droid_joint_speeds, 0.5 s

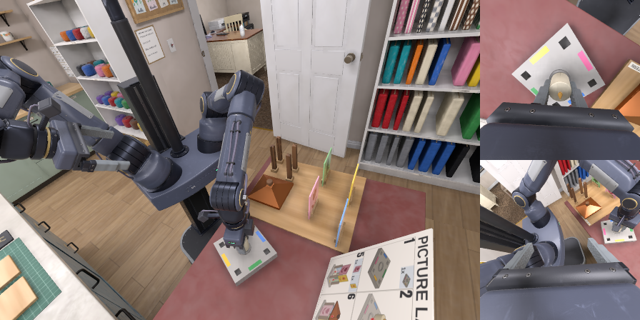R joints -9 -15 -25 102 20 104 97, 256 -240 402, -10 74 -66, 94 -15 -31, 110. L joints -22 71 22 68 -44 63 93, 500 -113 52, 0 0 -100, -55 83 0, 37. Torso joints 579. Base. Camera 815 -277 663, -63 45 -63, 69 70 -18

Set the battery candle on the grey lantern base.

[0.00, 0.00, 0.00, 0.00, 0.00, 0.00, 0.00, 0.00, 0.00, 0.02, -0.01, 0.00, -0.01, -0.02, 0.00, 1.00, 0.000, 0.000, 0.000, 0.000]
